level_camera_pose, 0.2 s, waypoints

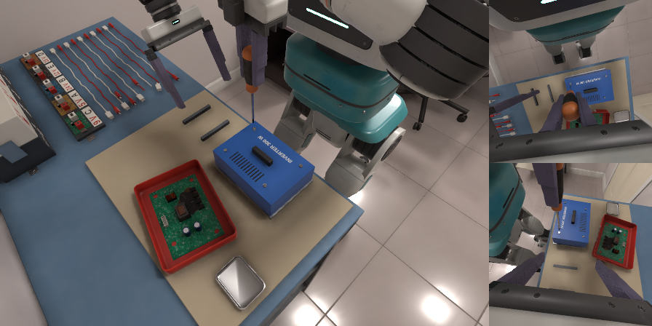R -120 442 527, 34 87 -37, -74 0 -67, 127. L -2 364 474, -1 100 0, 61 1 -79, 29. Base. Camera 614, -4 82 57, 100 5 0
R470610382534587463426500433127 L499591368499600500561501421029 B500500500

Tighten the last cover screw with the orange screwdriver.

L500591369500600501588500452000
